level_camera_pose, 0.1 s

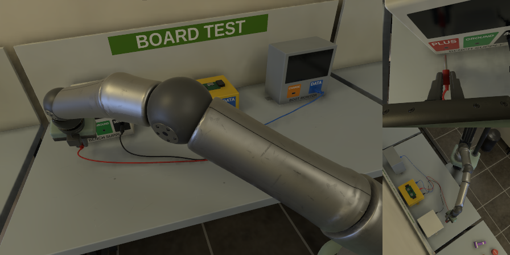R -378 467 633, -23 86 46, 96 14 23, 12. Base. Camera 1377, -5 57 82, 100 8 0
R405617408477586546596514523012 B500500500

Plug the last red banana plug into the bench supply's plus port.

R406617409477586546596514523000
